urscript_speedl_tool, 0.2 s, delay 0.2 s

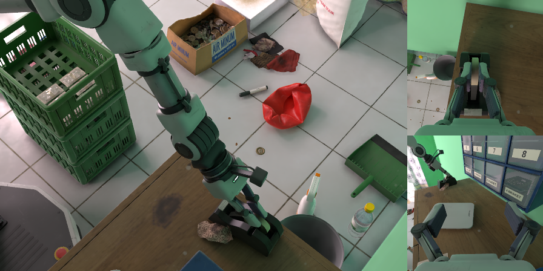R -379 810 27, 95 7 31, 31 -1 -95, 96. L 82 928 410, 53 77 -37, -58 0 -82, 11. Camera 1019, -2 84 54, 100 2 0

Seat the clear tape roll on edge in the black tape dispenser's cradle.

speedl(in_tool([0.000, 0.000, 0.000, 0.00, 0.00, 0.00]), a=5) # right
rq_move(0) # right
speedl(in_tool([0.002, 0.002, 0.002, 0.00, 0.00, 0.00]), a=5) # left
rq_move(164) # left
